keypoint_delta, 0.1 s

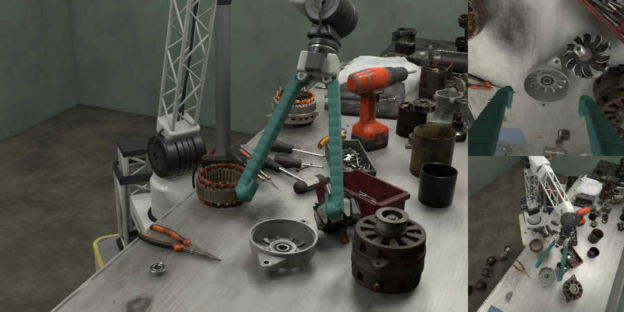R 108 606 1148, -24 79 -57, 92 -1 -39, 156. Camera 715, 0 41 91, 100 0 0

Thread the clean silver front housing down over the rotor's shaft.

R497511494501500500501500500
